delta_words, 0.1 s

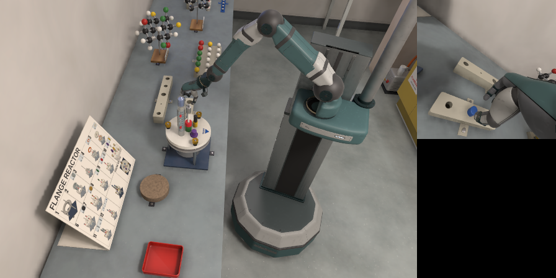R -41 1091 1227, -4 100 2, -92 -4 40, 18, tips 15 23 124, 15 71 125, 6 43 74. Base. Camera 1173, 4 74 67, 100 -5 0

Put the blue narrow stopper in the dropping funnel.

R left 1 down 10 away 1 tipaway 0 open 1t500500500i500500500m500500500 B500500500
